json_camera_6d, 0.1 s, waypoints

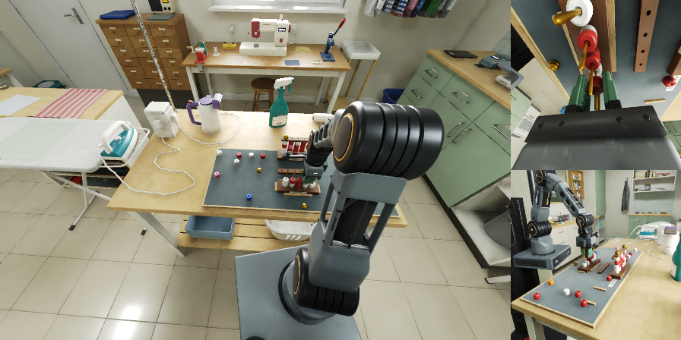R 208 29 725, 0 63 77, 6 -77 63, 22. Base. Camera 672, 0 -63 -77
{"arm": {"position": [0.208, 0.029, 0.725], "rotation": [-0.998, -0.051, 0.039, 0.064, -0.772, 0.633], "gripper": 0.022}, "base": [0.000, 0.000, 0.000]}

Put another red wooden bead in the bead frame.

{"arm": {"position": [0.208, 0.029, 0.724], "rotation": [-0.997, -0.056, 0.050, 0.075, -0.774, 0.629], "gripper": 0.044}, "base": [0.000, 0.000, 0.000]}
